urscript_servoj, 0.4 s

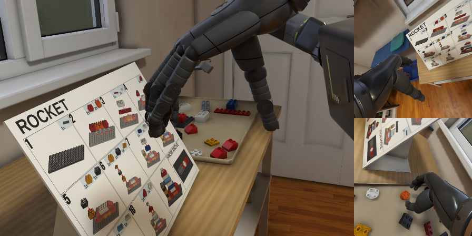R joints -49 136 53 110 87 -33 27, 537 -127 63, 0 1 -100, 74 67 0, 43, tips 15 18 124, 23 75 126, 6 76 125, -10 40 66, -21 39 59. L joints 122 90 -64 115 93 -97 26, 399 423 279, 0 0 -100, -100 0 0, 96, tips 15 12 123, 21 -106 124, 4 -106 125, -13 -107 122, -28 -104 102. Torso joints 139. Base. Camera 400 788 406, 10 -94 -32, -99 -10 -3
servoj([-0.8595, 2.3754, 0.9336, 1.9281, 1.5112, -0.5771, 0.4667]) # right
rq_move(141) # right
set_thumb([0.015, 0.018, 0.124]) # right
set_index([0.023, 0.075, 0.126]) # right
set_middle([0.006, 0.076, 0.125]) # right
set_ring([-0.010, 0.040, 0.066]) # right
set_little([-0.021, 0.039, 0.059]) # right
servoj([2.1316, 1.5638, -1.1210, 2.0149, 1.6246, -1.6899, 0.4535]) # left
rq_move(0) # left
set_thumb([0.015, 0.012, 0.123]) # left
set_index([0.021, -0.106, 0.124]) # left
set_middle([0.004, -0.106, 0.125]) # left
set_ring([-0.013, -0.107, 0.122]) # left
set_little([-0.028, -0.104, 0.102]) # left
set_torso([0.139])
set_base([0.000, 0.000, 0.0000])

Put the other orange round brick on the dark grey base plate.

servoj([-0.8624, 2.4029, 0.9162, 1.9447, 1.3882, -0.5817, 0.6468]) # right
set_index([0.023, 0.076, 0.126]) # right
set_middle([0.006, 0.075, 0.125]) # right
set_ring([-0.010, 0.040, 0.065]) # right
